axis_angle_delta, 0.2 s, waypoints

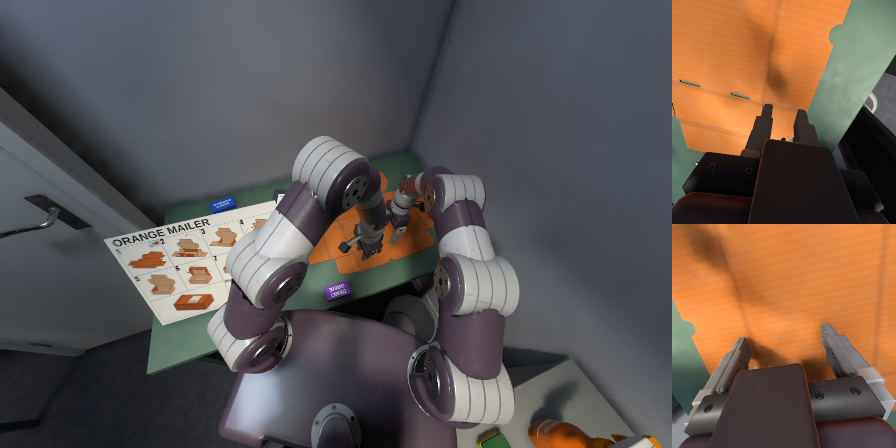R 526 -82 797, -9 15 -98, 86 51 0, 93. L 386 -3 844, 7 4 -100, -83 -55 -8, 30. Base. Head 12 54. Camera 10 14 1514, 57 12 -81, 20 -98 0

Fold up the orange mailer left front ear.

right position: -0.2 0.1 -1.0; rotation: -0.19 0.92 -0.35 0.7; gripper: 9.4
left position: 1.0 -1.1 -3.9; rotation: -0.52 0.61 -0.60 5.0
base: 0.0 0.0 0.0
head: -0.5 -0.2
